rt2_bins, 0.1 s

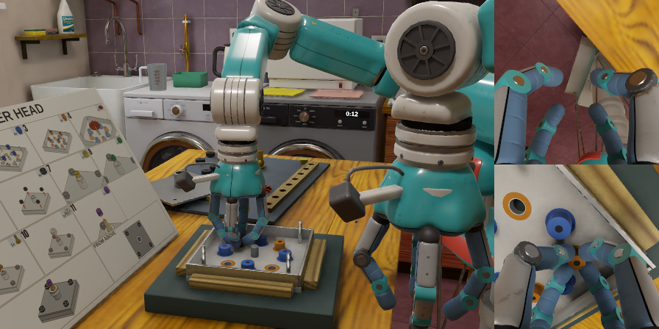R 464 -78 51, 1 0 -100, -43 -90 0, 11, tips 0 -11 121, 12 0 122, 0 13 121, -12 0 122. L 379 302 145, 1 0 -100, 88 -47 0, 38, tips 0 25 123, 25 0 123, 0 -26 123, -25 0 123. Base. Camera 606 666 383, -20 -94 -27, -98 21 -1

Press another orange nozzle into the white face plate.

0 128 128 128 128 128 128 228 128 127 128 129 128 128 128 129 128 126 128 128 128 128 128 128 128 128 178 128 128 128 128 128 128 128 128 128 128 128 128 128 128 128
